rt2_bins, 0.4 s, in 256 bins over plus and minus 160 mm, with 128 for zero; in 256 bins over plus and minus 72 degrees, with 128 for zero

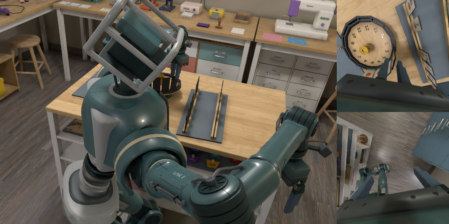R 343 -337 254, 0 0 -100, 0 -100 0, 110. L 356 499 154, -2 6 -100, 38 -92 -7, 22. Base. Camera -115 -772 835, 28 78 -55, 95 -29 7

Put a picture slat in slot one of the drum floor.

0 128 128 128 128 128 128 0 167 92 146 126 127 150 211 128 128 128
